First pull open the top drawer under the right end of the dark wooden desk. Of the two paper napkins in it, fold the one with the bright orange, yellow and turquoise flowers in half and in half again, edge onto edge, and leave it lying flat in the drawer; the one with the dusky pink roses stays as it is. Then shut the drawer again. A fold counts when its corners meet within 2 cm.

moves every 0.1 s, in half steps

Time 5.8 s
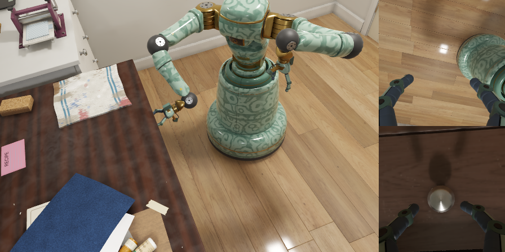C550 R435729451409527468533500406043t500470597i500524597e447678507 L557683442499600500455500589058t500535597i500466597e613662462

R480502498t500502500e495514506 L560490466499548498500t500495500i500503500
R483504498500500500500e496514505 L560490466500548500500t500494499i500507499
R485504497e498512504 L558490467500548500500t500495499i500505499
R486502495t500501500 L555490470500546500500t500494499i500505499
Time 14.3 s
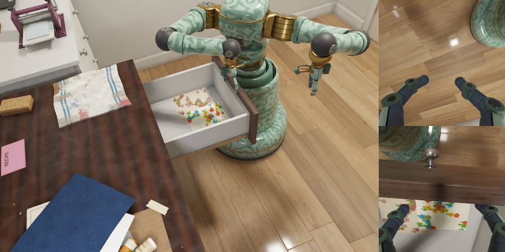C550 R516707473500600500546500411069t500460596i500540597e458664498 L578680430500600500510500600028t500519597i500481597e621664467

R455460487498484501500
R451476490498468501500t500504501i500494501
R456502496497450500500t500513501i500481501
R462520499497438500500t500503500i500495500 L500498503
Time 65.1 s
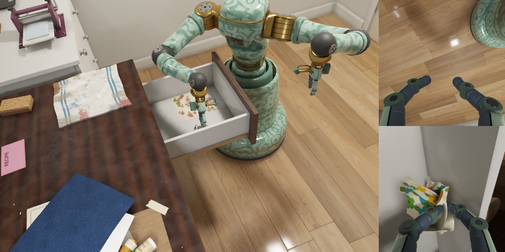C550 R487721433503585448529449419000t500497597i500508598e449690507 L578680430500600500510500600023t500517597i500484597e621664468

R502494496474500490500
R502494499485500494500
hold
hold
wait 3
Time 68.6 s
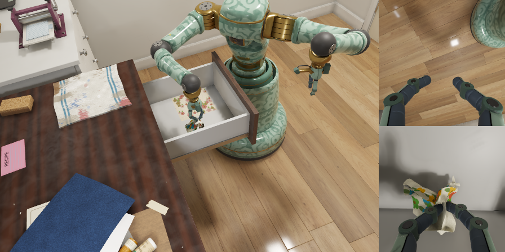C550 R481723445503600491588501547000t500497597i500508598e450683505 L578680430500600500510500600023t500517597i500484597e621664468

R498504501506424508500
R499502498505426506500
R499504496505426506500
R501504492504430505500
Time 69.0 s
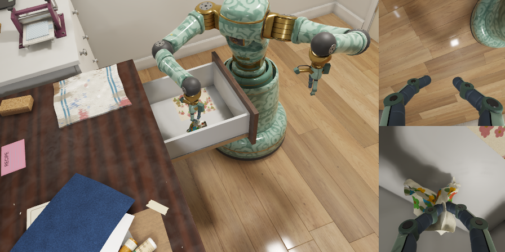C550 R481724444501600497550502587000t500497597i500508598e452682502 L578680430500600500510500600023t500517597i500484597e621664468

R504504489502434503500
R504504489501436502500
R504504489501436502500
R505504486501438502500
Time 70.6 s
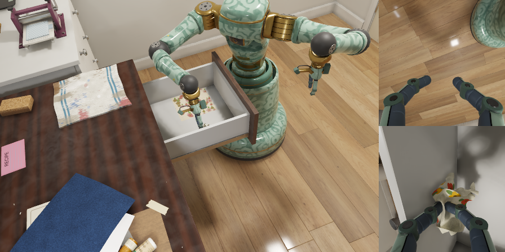C550 R485721431518583448472555578000t500497597i500507598e446687509 L578680430500600500510500600023t500517597i500484597e621664468

R504494495471500489500
R503496498482500494500
hold
hold
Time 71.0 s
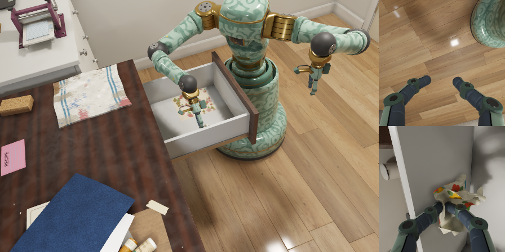C550 R486720430522574437475567570000t500497597i500507598e445689512 L578680430500600500510500600023t500517597i500484597e621664468

hold
R492510516504500502500
R488520530507500502500
R488526537510500503500
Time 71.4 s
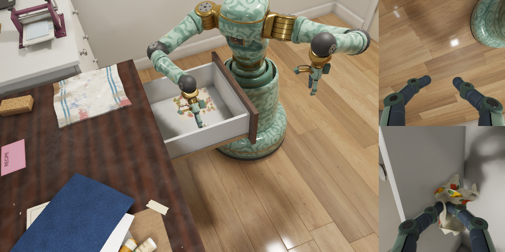C550 R484722433521576439475565572000t500497597i500507598e443690514 L578680430500600500510500600023t500517597i500484597e621664468

R490524536508500504500
R493514523
R497504510503500500500
hold
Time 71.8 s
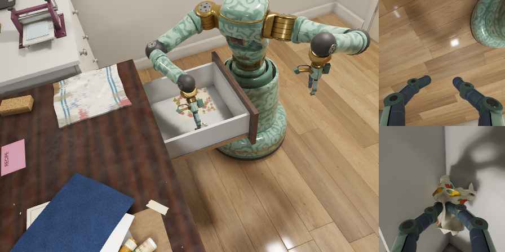C550 R483726438520579442474561574000t500497597i500507598e442691517 L578680430500600500510500600023t500517597i500484597e621664468

hold
hold
hold
hold
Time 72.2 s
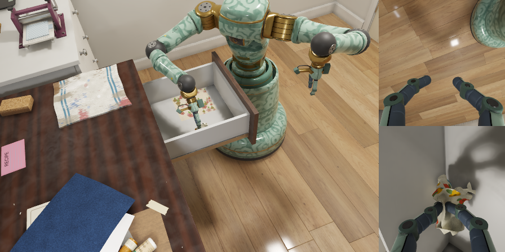C550 R483726438520579442474561575000t500497597i500507598e442691517 L578680430500600500510500600023t500517597i500484597e621664468

hold
hold
hold
R498496504505512496500
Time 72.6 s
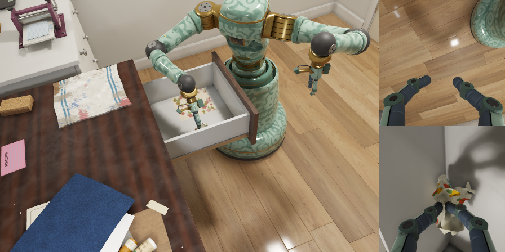C550 R483726438520579442475561575000t500497597i500507598e442691517 L578680430500600500510500600023t500517597i500484597e621664468

R498494507512524493500
R499492511521536488500
R498490514528546484500
R498488514531554481500
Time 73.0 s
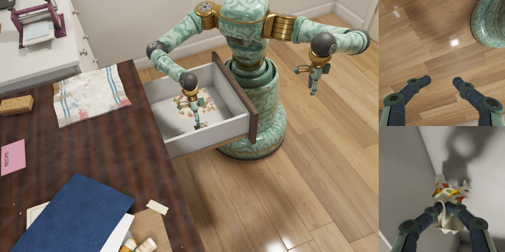C550 R482725440512587452504548588000t500497597i500507598e443690515 L578680430500600500510500600023t500517597i500484597e621664468

R497486515535560480500e513484475
R497488515534564479500e513484475
R498490514531566478500
R500492513524570476500
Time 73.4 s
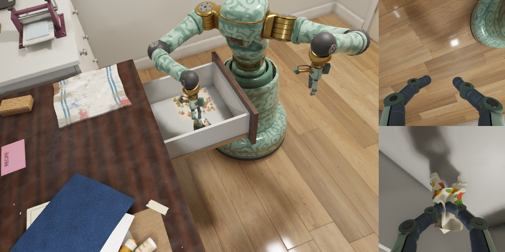C550 R482723443508595469551522583000t500497597i500507598e445687510 L578680430500600500510500600023t500517597i500484597e621664468

R499494511517572476500
R499496508511574479500
R502498506507574479500
R502498506504574479500
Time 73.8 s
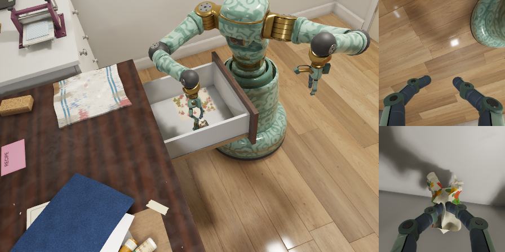C550 R482722444508596473589505545000t500497597i500507598e446688510 L578680430500600500510500600023t500517597i500484597e621664468

R502498506502574480500
R502498506502576480500
R502500506501574479500e501506502
R501500504501574479500
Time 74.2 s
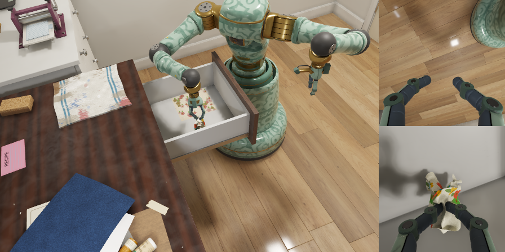C550 R482722445506595470599491491000t500497597i500507598e446690511 L578680430500600500510500600023t500517597i500484597e621664468

R501500502500572480500
R503502500498572481500
R503502500497570480500
R503502500497570480500
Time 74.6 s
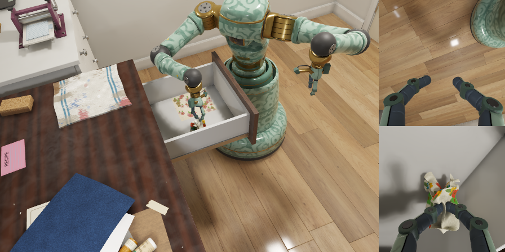C550 R483723445504594466579477443000t500497597i500507598e447693511 L578680430500600500510500600023t500517597i500484597e621664468

R503502500496570482500
R503502500496566482500
R502500499495558484500
R500500500497546487500
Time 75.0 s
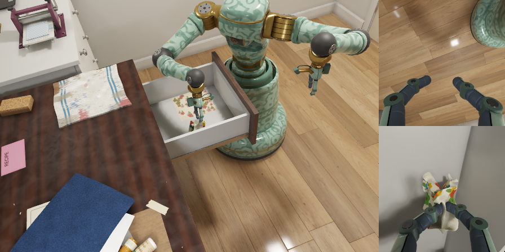C550 R483724444499593463543467416000t500497597i500507598e448697511 L578680430500600500510500600023t500517597i500484597e621664468

R501500502498534491500
R501500502499520496500
hold
hold
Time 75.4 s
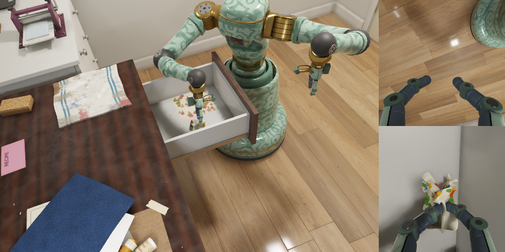C550 R484724444497593463531466411000t500497597i500507598e449698510 L578680430500600500510500600023t500517597i500484597e621664468

hold
Re497492500
Re490474497
Re488458497
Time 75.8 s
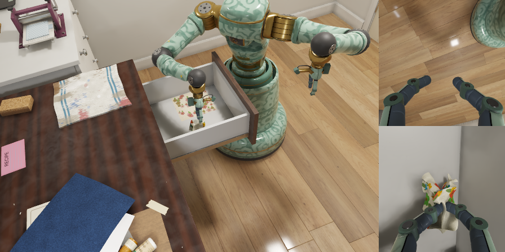C550 R484724444497593463531466411000t500497597i500507598e448695510 L578680430500600500510500600023t500517597i500484597e621664468

Re488450497
Re489448496
Re492452496
hold
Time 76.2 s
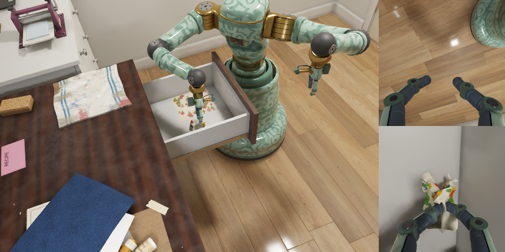C550 R484724444497593463531466411000t500497597i500507598e446684510 L578680430500600500510500600023t500517597i500484597e621664468

hold
hold
hold
hold
R500500500488500494500
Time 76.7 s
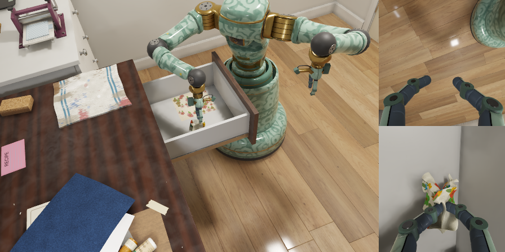C550 R484724444497593463531466411000t500497597i500507598e446684510 L578680430500600500510500600023t500517597i500484597e621664468

R502502496475500491500e486510521
R501504494469500489500
R502506493466500489500
R502506493463500488500
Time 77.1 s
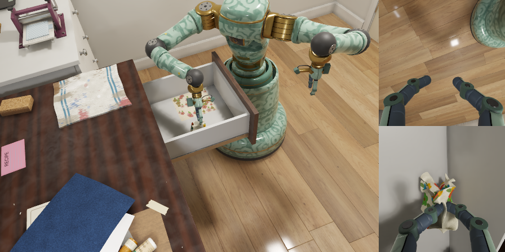C550 R484725442504583445528446421000t500497597i500507598e442687515 L578680430500600500510500600023t500517597i500484597e621664468

R504506495463500488500
R502506496465500487500
R502508499467500487500
R497516512477498493500
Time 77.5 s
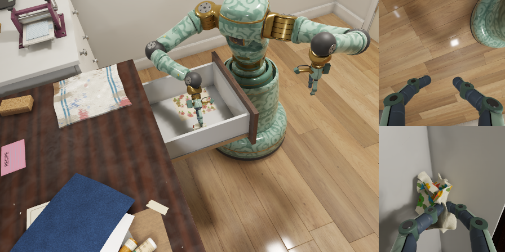C550 R485726441510568427523427435000t500497597i500508598e440694522 L578680430500600500510500600023t500517597i500484597e621664468

R491524527489500496500
R488524537503500500500
R486522541511500504500
R486522541518500506500
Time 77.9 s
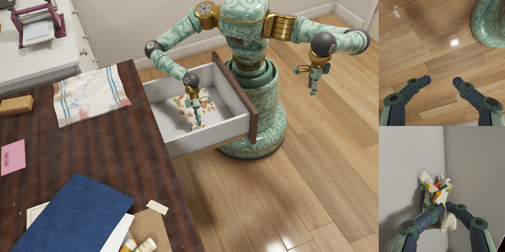C550 R482731447511565425522425438000t500497597i500508598e438697529 L578680430500600500510500600023t500517597i500484597e621664468

R487524538522500508500
R489522534522500508500
R489522531521500507500
R491522530521500507500
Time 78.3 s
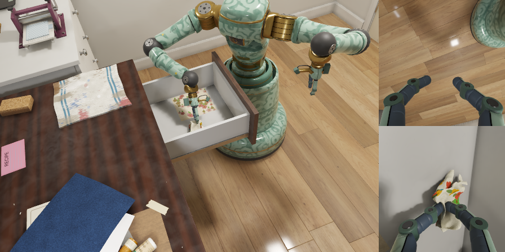C550 R480737455507576436526437427000t500497597i500507598e437695531 L578680430500600500510500600023t500517597i500484597e621664468

R491520527519500505500
R494512518
R498504507504500502500
hold
